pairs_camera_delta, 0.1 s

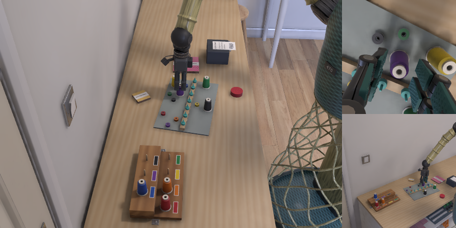R 42 -137 1671, -1 75 66, 6 -66 75, 44. Base. Camera 1080, 0 -75 -67

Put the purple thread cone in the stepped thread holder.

position x=+0 y=+7 z=+5 | base forward=+0 left=+0 turn_left=+0.0
